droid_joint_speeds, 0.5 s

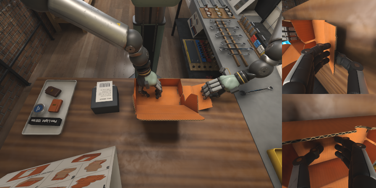R joints 93 27 -120 113 -44 -17 79, 474 -31 27, 19 29 -94, -2 96 29, 28, tips 0 -23 144, 23 23 147, 0 23 147, -23 23 147. L joints 81 66 -111 98 -35 28 30, 496 239 42, 6 -69 -72, 13 72 -68, 7, tips 0 19 144, 23 -5 146, 0 -5 146, -23 -4 146. Torso joints 786. Base. Camera 823 -118 612, -52 4 -86, 6 100 2

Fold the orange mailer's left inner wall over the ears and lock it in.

[0.00, 0.00, 0.00, 0.00, 0.00, 0.00, 0.00, 0.67, 0.000, 0.000, 0.000, 0.000, 0.000, 0.000, 0.000, 0.000, 0.000, 0.000, 0.000, 0.000, 0.06, 0.02, 0.02, 0.10, -0.07, -0.10, 0.05, 1.00, 0.000, -0.023, -0.011, 0.000, 0.019, -0.008, 0.000, 0.014, -0.007, 0.000, 0.014, -0.007, 0.000, 0.000, 0.000, 0.000]
